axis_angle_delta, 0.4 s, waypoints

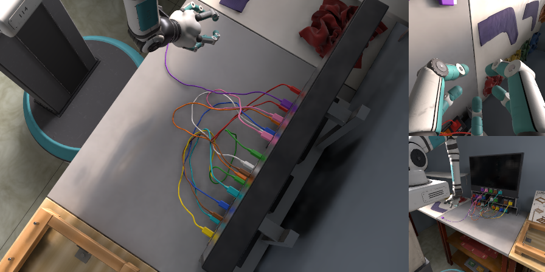R 452 255 142, 27 68 -68, 82 21 53, 53, tips 0 -34 147, 33 -10 147, 20 28 147, -20 28 147, -32 -11 147. Base. Camera 748 -245 1274, -11 19 -98, 85 53 1

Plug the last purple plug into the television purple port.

position: -8.6 2.3 -4.8; rotation: -0.11 -0.16 0.98 25.8; thumb: 0.0 0.1 -0.1; index: 0.0 0.0 0.0; middle: 0.0 0.0 0.0; ring: 0.0 0.1 0.0; little: 0.0 0.0 0.0
base: 0.0 0.0 0.0
